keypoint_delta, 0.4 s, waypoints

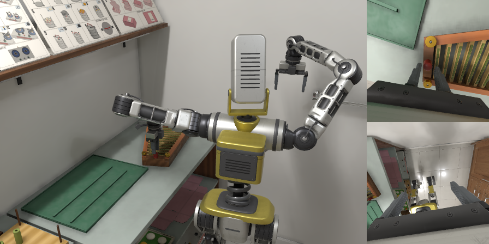R 487 526 1495, 0 100 0, 95 0 -30, 110. L -153 869 1529, 0 100 0, 31 0 95, 32. Base. Camera 960, 0 42 91, 100 1 0

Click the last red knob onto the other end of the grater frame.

R500500501 L500450500514500546486500454 B500500500
